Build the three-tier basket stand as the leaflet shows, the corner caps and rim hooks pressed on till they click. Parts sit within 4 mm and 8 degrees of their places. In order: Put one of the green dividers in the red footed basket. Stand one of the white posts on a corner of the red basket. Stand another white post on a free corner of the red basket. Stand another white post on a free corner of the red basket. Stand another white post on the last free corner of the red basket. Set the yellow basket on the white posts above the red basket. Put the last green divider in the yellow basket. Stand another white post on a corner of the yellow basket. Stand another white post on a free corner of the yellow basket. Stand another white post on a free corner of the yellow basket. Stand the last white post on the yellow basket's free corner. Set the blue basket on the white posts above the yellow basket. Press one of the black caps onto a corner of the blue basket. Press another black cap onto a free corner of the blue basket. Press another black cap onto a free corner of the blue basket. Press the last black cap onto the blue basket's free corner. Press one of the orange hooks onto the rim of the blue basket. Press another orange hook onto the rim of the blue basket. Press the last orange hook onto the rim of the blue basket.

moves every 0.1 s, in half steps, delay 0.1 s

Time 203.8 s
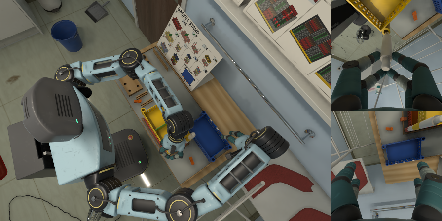C572 R572674269500600500461500592111t519434631i519566631m481566631r481434631e515646226 L510690267492593463598500479017t518516631i519482631m481492628r481507628e471654349

L493498504m500502500r500498500
Li500510497
hold
L496500501
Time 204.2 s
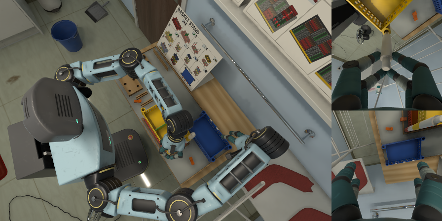C572 R572674269500600500461500592111t519434631i519566631m481566631r481434631e515646226 L510690268492593463598500479017t518516631i519483631m481493628r481507628e471654350

Li500509497m500501500r500499500
Lt500495499i500508497m500500499r500500499
Lt500496499m500499500r500501500
L499502501500500503500i500507497
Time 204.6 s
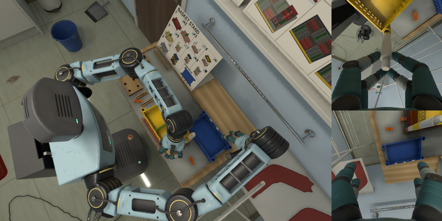C572 R572674269500600500461500592111t519434631i519566631m481566631r481434631e515646226 L510690268492593463598500479017t518515631i519483631m481493629r481507629e471654350

L499504501503502506500
L499508501t500495498i500508497
L497510500i500509497m500501499r500499499
L497510503t500494498m500502499r500498499
